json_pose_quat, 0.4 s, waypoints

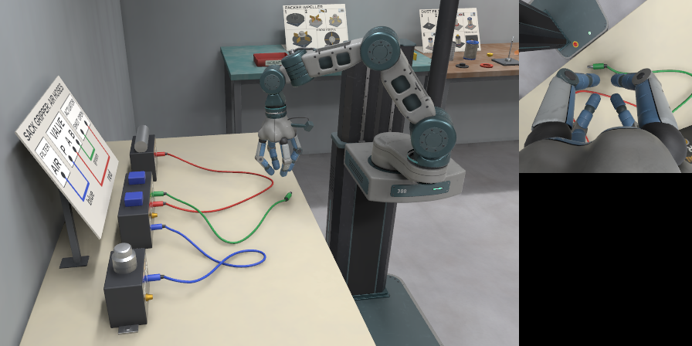R 93 -363 109, 6 7 -100, 21 -98 -6, 34, tips 0 -26 157, 26 0 157, 0 27 157, -26 0 158. Base. Camera 1375 -604 747, -88 12 -45, 14 99 0
{"arm": {"position": [0.093, -0.363, 0.109], "rotation": [0.031, -0.994, -0.103, -0.034], "gripper": 0.034, "thumb": [0.000, -0.026, 0.157], "index": [0.026, 0.000, 0.157], "middle": [0.000, 0.027, 0.157], "ring": [-0.026, 0.000, 0.158]}, "base": [0.000, 0.000, 0.000]}

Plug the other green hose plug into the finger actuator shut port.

{"arm": {"position": [0.100, -0.333, 0.105], "rotation": [0.121, -0.891, -0.437, -0.038], "middle": [0.000, 0.028, 0.158], "ring": [-0.027, 0.000, 0.157]}, "base": [0.000, 0.000, -0.001]}
